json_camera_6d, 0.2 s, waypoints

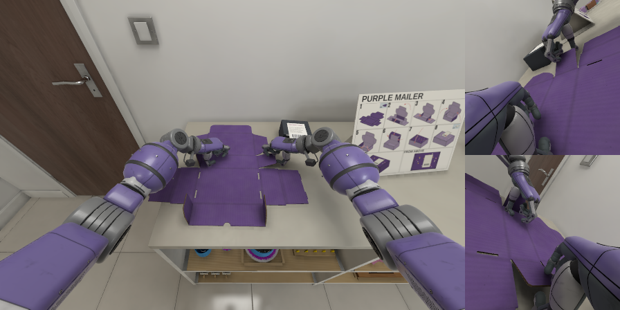R 162 18 693, -20 58 79, -79 -57 22, 19, tips 17 23 106, 17 70 107, 6 44 74, -10 40 66. L -55 21 702, 19 58 79, -80 55 -21, 19, tips 17 -23 106, 17 -70 108, 6 -43 74, -10 -40 66. Base. Head 0 46. Camera 522, 0 -70 -72
{"right": {"position": [0.162, 0.018, 0.693], "rotation": [-0.583, 0.580, -0.569, -0.788, -0.575, 0.221], "gripper": 0.019, "thumb": [0.017, 0.023, 0.106], "index": [0.017, 0.070, 0.107], "middle": [0.006, 0.044, 0.074], "ring": [-0.010, 0.040, 0.066]}, "left": {"position": [-0.055, 0.021, 0.702], "rotation": [0.564, 0.598, -0.570, -0.804, 0.555, -0.214], "gripper": 0.019, "thumb": [0.017, -0.023, 0.106], "index": [0.017, -0.070, 0.108], "middle": [0.006, -0.043, 0.074], "ring": [-0.010, -0.040, 0.066]}, "base": [0.000, 0.000, 0.000], "head": [-0.001, 0.799]}

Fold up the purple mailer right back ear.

{"right": {"position": [0.145, 0.011, 0.690], "rotation": [-0.584, 0.581, -0.567, -0.787, -0.575, 0.223], "gripper": 0.019, "thumb": [0.017, 0.024, 0.106], "index": [0.017, 0.070, 0.107], "middle": [0.006, 0.044, 0.074], "ring": [-0.010, 0.040, 0.067]}, "left": {"position": [-0.054, 0.025, 0.704], "rotation": [0.565, 0.594, -0.573, -0.801, 0.561, -0.209], "gripper": 0.019, "thumb": [0.020, -0.023, 0.107], "index": [0.017, -0.071, 0.108], "middle": [0.006, -0.043, 0.074], "ring": [-0.010, -0.040, 0.067]}, "base": [0.000, 0.000, 0.000], "head": [-0.002, 0.799]}
